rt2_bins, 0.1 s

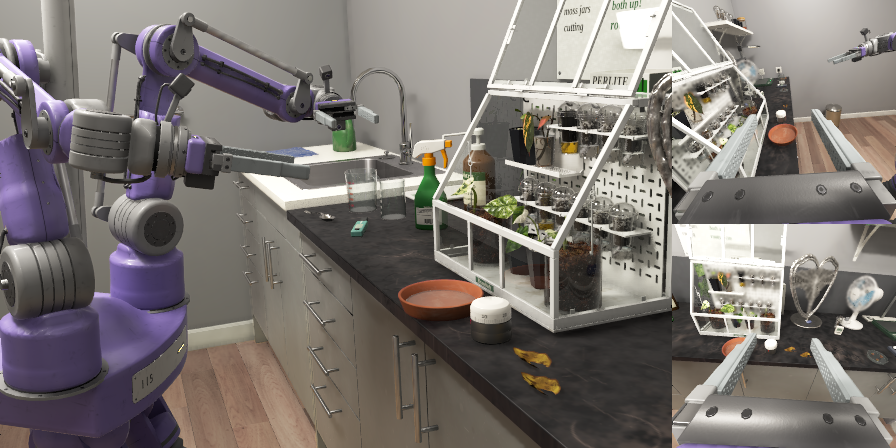R 387 -242 1197, 87 44 -23, 45 -89 -1, 80. L 373 332 1196, 48 -87 -12, -88 -48 -2, 80. Camera 630 -1161 1340, -20 95 -23, 98 19 -7

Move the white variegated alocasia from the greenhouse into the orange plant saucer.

0 128 128 128 128 128 128 0 126 128 127 127 129 128 0
